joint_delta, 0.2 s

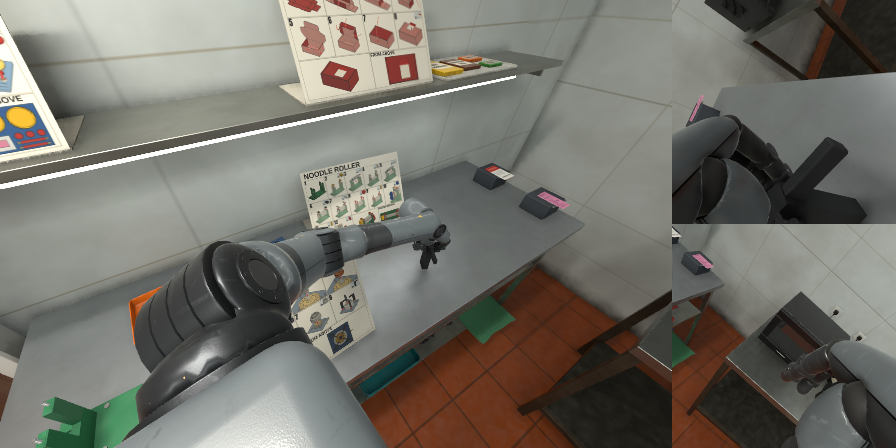R joints 45 99 -13 100 -85 83 -159, 511 -330 586, 0 0 -100, 100 0 0, 96, tips 17 -13 122, 29 106 123, 6 107 125, -18 107 121. L joints 36 37 -31 55 55 -40 -34, 712 363 99, 15 23 -96, -82 57 1, 18, tips 17 -25 124, 25 -60 125, 6 -59 125, -13 -40 66. Torso joints 857. Base. Head 54 43. Camera 98 67 768, 43 60 -68, 81 -58 0

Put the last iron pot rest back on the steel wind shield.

Rt500500500 L500500500500500500500482t503471490i499515494m500510494r500500497 B500500500
